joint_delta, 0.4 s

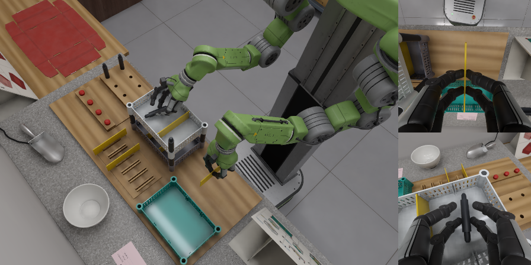R joints 1 -40 62 98 144 97 -110, 512 -232 172, 63 -12 -77, -19 -98 0, 28, tips 18 -21 147, 18 22 147, -18 18 152, -18 -13 150. L joints -19 -17 81 54 64 -154 0, 481 68 177, 7 1 -100, -12 99 0, 0, tips 18 7 145, 18 -5 145, -18 -5 145, -18 7 146. Torso joints 838. Base. Camera 822 337 1184, -32 -36 -88, -82 57 6

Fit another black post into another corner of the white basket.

R503504531509483543500501i500500500m500492498r500506498 L500500500500500500500500t500475484i500539469m500539467r500464476 B500500500
